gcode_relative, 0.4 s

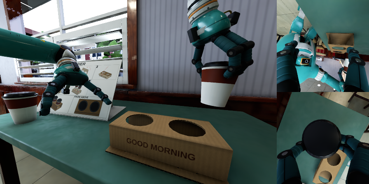R 380 -293 183, -4 -38 -93, -99 13 -1, 70, tips 0 -47 145, 12 43 141, -12 38 140. L 449 65 104, -64 -43 -64, 64 -76 -12, 126, tips 0 75 146, 12 -74 147, -12 -74 147. Base. Camera 178 -22 168, 96 -23 -14, -23 -97 0

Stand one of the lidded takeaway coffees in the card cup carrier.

T1 G91 G1 X-22.9 Y77.2 Z-5.8 A0.3 B-0.1 C-8.4 S55.3
